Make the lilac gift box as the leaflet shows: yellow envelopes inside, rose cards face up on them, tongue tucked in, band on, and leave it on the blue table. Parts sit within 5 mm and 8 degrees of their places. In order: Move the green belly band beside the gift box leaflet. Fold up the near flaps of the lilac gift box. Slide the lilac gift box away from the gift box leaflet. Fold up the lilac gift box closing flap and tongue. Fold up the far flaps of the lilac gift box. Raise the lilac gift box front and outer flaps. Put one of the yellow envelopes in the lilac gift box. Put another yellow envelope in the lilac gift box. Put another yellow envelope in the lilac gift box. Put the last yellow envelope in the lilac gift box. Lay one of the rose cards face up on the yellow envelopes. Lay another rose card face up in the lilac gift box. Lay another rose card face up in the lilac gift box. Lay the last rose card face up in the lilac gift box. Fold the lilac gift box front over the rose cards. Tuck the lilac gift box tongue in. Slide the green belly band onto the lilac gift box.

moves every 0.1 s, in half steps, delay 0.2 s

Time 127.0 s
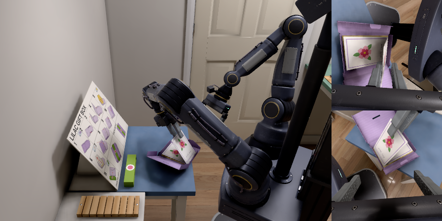C534 R547686499455583467441500581110e632587533 L519694487550582472572443460018e511611436

L474520515505500507500
L468532518506500509500
L465540518506500509500
L468546518506500509500
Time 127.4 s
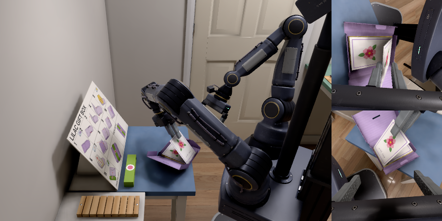C534 R547686499455583467441500581110e632587533 L516696488548584474573445459018e510613437

L474546515506500509500
L480546512504500510500
L481536509503500508500
L481514509
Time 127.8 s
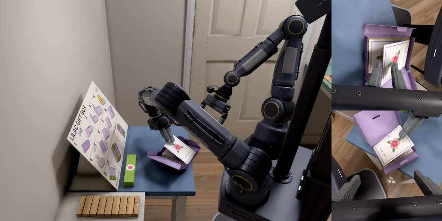C534 R547686499455583467441500581110e632587533 L509705492543587476576451457018e508617440

L483498509
hold
hold
hold
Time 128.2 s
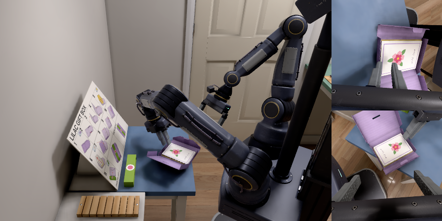C534 R547686499455583467441500581110e632587533 L505710494540589478578454457018e507620443

hold
R497512492500492500493 L493458471517496503493
R494526487500484500500 L488416443533494505500
R491534481500480500500 L483390424542490507500
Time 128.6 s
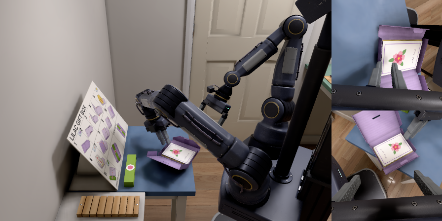C534 R547686499455583467441500581110e632587533 L505709494540589478578454457018e507621443

R491534483500482500500 L487400423541492505494
R492534487500482502493 L489422411541492505496
R491534485500480502500 L490448392543492505497
R491532485500480500493 L492480382543492505500
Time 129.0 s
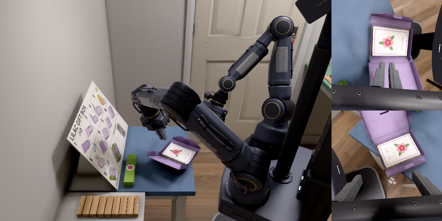C534 R545693496460583461431500572097e622591541 L502689479536593507582472451005e513604417

R491532485500480500500 L494506379543492505500
R492532487500482500493 L497528385541492505500
R492534487498482500500 L498544391539492505500
R492528487500484500493 L500568429525496504500
